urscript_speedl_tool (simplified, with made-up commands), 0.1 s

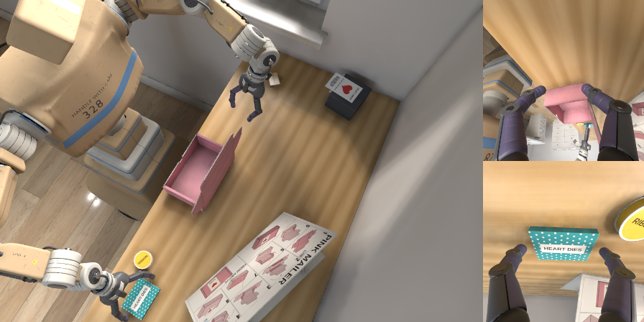R -304 1129 -9, 35 91 -20, 50 0 87, 120, tips 0 -69 146, 0 68 147. L 8 1034 574, -28 92 -29, 72 0 -69, 58, tips 0 38 146, 0 -37 147. Base. Camera 1152, 1 93 36, 100 -1 0

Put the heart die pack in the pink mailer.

right: speedl(in_tool([0.002, 0.004, 0.011, 0.00, 0.00, 0.00]), a=5)
right: rq_move(13)
right: set_thumb([0.000, 0.000, 0.000])
right: set_index([0.000, 0.000, 0.000])
left: speedl(in_tool([0.000, 0.000, 0.000, 0.00, 0.00, 0.00]), a=5)
left: rq_move(137)
left: set_thumb([0.000, 0.000, 0.000])
left: set_index([0.000, 0.000, 0.000])
set_base([0.000, 0.000, 0.00])
